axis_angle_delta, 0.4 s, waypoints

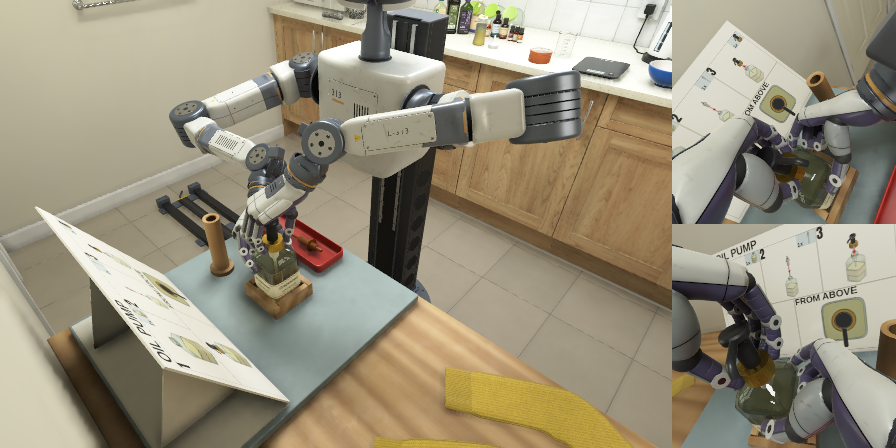R 515 144 110, 10 81 -58, 99 -11 1, 46, tips 14 5 125, 15 87 125, 6 45 63, -10 43 56, -22 42 50. L 514 158 170, 0 0 -100, -85 53 0, 31, tips 15 -24 124, 21 -71 125, 3 -70 125, -12 -65 122, -28 -67 109. Base. Camera 866 673 678, -56 -56 -61, -70 71 -1

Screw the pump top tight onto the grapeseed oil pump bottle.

right position: 0.0 0.0 0.0; rotation: 0.29 -0.27 0.92 0.1; gripper: 3.1; thumb: 0.0 1.9 -0.1; index: 0.2 -1.9 -0.1; middle: 0.0 0.0 0.0; ring: 0.0 0.0 0.0; little: 0.0 0.0 0.0
left position: 0.0 0.1 0.0; rotation: 0.00 0.00 -1.00 25.3; gripper: 1.6; thumb: 0.5 -4.3 -2.0; index: -0.1 2.6 -0.9; middle: 0.1 1.3 -0.5; ring: 0.0 0.0 0.0; little: 0.0 0.0 0.0
